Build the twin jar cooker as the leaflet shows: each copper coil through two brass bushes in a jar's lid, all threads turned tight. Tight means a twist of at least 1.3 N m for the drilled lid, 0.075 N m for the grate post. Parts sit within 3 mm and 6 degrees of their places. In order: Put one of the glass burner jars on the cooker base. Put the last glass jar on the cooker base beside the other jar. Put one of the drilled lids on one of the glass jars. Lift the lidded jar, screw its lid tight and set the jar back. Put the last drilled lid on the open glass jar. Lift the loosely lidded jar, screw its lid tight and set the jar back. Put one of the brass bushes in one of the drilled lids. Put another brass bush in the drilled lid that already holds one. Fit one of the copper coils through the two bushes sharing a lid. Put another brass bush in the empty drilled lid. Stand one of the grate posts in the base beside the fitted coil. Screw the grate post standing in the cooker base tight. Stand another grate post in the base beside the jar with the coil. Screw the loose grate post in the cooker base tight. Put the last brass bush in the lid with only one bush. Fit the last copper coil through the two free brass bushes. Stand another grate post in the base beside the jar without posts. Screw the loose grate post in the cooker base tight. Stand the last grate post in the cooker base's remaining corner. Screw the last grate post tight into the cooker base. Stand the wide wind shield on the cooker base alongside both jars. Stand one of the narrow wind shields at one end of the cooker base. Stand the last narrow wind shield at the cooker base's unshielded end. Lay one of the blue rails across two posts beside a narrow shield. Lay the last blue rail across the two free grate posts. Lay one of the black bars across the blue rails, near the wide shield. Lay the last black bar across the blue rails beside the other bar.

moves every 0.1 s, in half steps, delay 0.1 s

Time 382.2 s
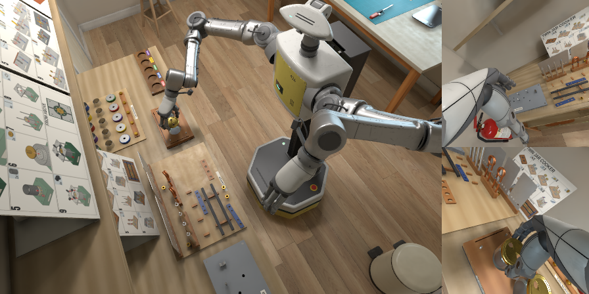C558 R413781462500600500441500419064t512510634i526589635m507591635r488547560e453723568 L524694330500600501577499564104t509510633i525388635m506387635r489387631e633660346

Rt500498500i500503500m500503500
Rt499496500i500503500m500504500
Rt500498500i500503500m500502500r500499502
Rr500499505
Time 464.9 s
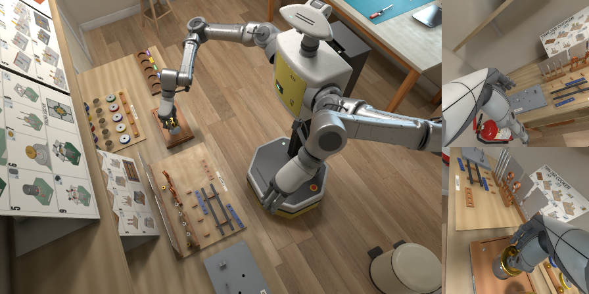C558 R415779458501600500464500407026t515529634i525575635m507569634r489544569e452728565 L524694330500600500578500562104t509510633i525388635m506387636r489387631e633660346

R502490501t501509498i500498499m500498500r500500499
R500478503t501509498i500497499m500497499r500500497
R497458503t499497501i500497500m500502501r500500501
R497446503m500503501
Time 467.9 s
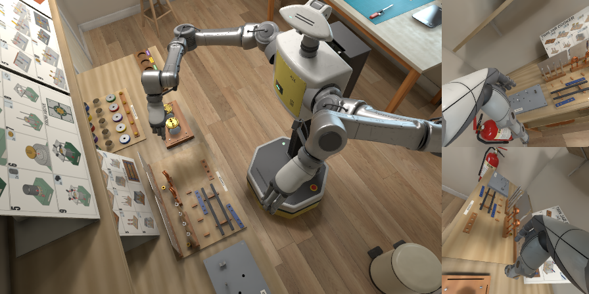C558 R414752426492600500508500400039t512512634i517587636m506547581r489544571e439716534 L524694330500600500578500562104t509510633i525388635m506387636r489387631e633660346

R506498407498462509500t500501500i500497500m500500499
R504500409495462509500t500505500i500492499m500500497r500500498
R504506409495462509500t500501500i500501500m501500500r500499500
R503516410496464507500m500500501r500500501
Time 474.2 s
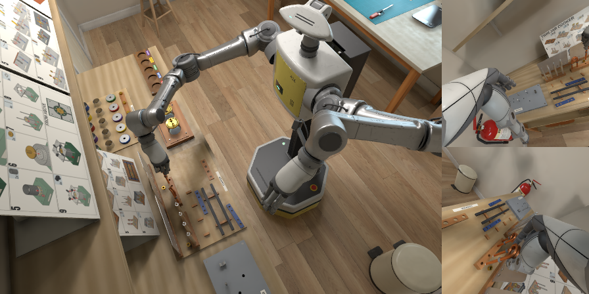C558 R415756385484598487561500421020t514524634i516572635m507549568r489547561e443716487 L524694330500600501578500562104t509510633i525388635m506387636r489387631e633660347

R498448580498496499500t501514497i502488497
R496450600498494499500t501515497i502486497
R497462611500494497500t501514497i502486496
R498480616t501514497e491500600
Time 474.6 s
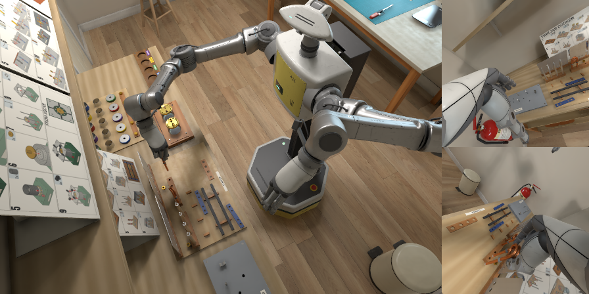C558 R414747402484598486564499423020t514524634i517573636m507549568r489547561e438714507 L524694330500600501578500562104t509510633i525388635m506387636r489387631e633660347

R498490619501494496500t501514497e497502602
R498498622t501515497e501500601
R497500621500494497500t501515497
R497498621501494498500t501515497
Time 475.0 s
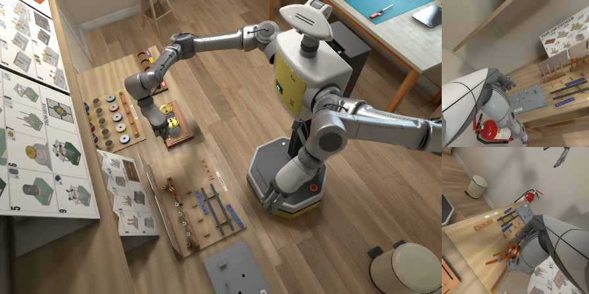C558 R414745423486598485566498425020t514524634i517572635m507549568r489547561e438714524 L524694330500600501578500562104t509510633i525388635m506387636r489387631e633660347

R497498621503494497500t501515497
R498500616501494496500t501515497
R498500614501494496500t501515497
R498500598t501515497e521492565
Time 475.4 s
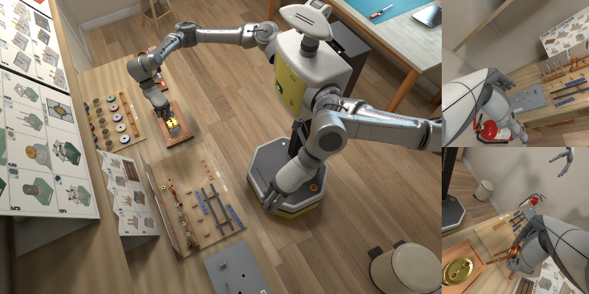C558 R413745446487598485569498427020t514524634i517572635m507549568r489547561e441715544 L524694330500600501578500562104t509510633i525388635m506387636r489387631e633660347

R499498572501496498500t501515497
R499498544t501515497
Rt501515497
Rt501515497
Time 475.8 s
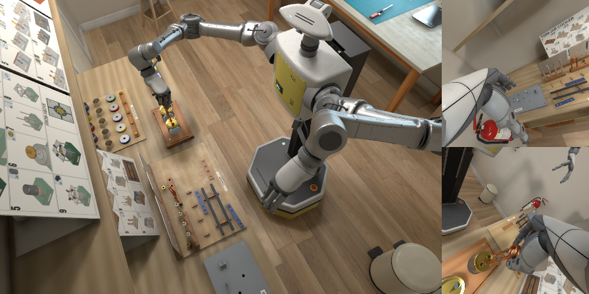C558 R413745462488598484570497429020t514524634i517572635m507549568r489547561e445714556 L524694330500600500578500562104t509510633i525388635m506387636r489387631e633660346

R502498501t501515497
R503498503501500498500t501515497
Rt501515497
Rt501515497
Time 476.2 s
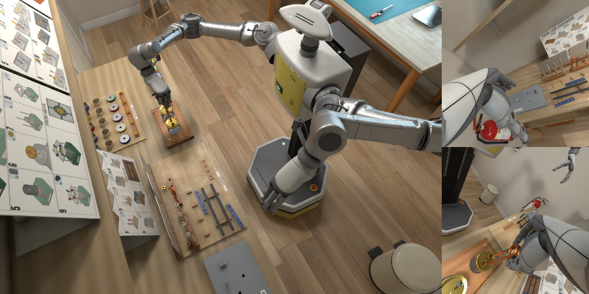C558 R413745462489598485571497429020t514524634i517572635m507549568r489547561e445714556 L524694330500600501578500562104t509510633i525388635m506387636r489387631e633660346

Rt501515497
Rt501515497
R501498498t501515497
Rt501515497
Rt501515497
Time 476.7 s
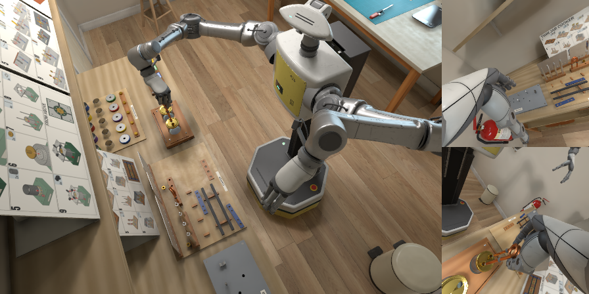C558 R413745462489598485571497429020t514524634i517572635m507549568r489547561e445714555 L524694330500600500578500562104t509510633i525388635m506387636r489387631e633660346

Rt501515497
Rt501515497
R503500503t501515497
R503506503499502502500t501515497
R503512503497502500500t501515497
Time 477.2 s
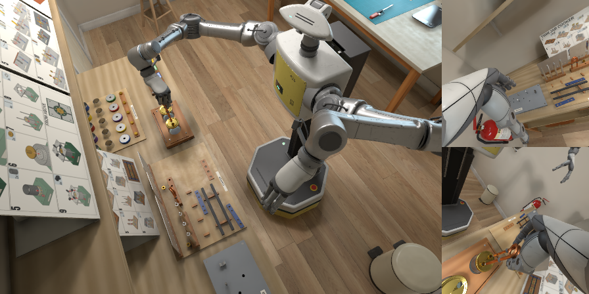C558 R413745462489598485571497429020t514524634i517572635m507549568r489547561e445714555 L524694330500600500578500562104t509510633i525388635m506387636r489387631e633660346

R503516503t501515497
R503516503t501515497
R502514501t501515497
R502510501t501515497
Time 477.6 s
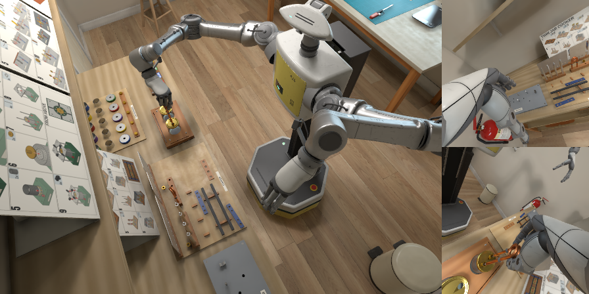C558 R413749462489598484570496429020t514524634i517572635m507549568r489547561e446716556 L524694330500600500578500562104t509510633i525388635m506387636r489387631e633660346

R503506500t501515497
R504506501t501515497
R503506503t501515497
R502506504t501515497
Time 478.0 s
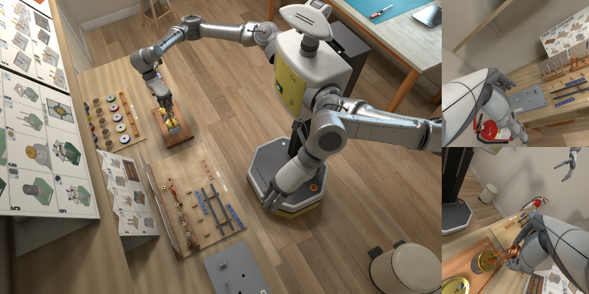C558 R413751462489598484570496429020t514524634i517572635m507549568r489547561e446717556 L524694330500600500578500562104t509510633i525388635m506387636r489387631e633660346

Rt501515497
R502500501t501515497
Rt501515497
Rt501515497
Rt501515497i501487497
